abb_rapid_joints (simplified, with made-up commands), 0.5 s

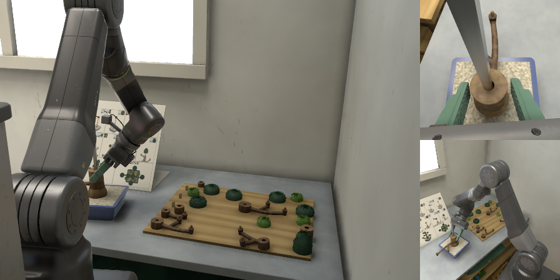R joints 3 45 84 47 67 57, 535 78 115, -5 67 -74, 100 8 0, 50. Torso joints 465. Base. Camera -518 -308 555, 95 5 -29, 6 -100 2
MoveAbsJ [3.3,45.3,83.7,46.9,66.7,56.7], v10, fine, tool0;
g_MoveTo 50.0;
Set_torso [464.8];
Set_base [0.0,0.0,0.0];

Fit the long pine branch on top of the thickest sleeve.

MoveAbsJ [10.5,45.2,80.4,43.3,73.3,55.2], v150, fine, tool0;
g_MoveTo 51.6;
Set_base [-0.1,0.0,0.0];
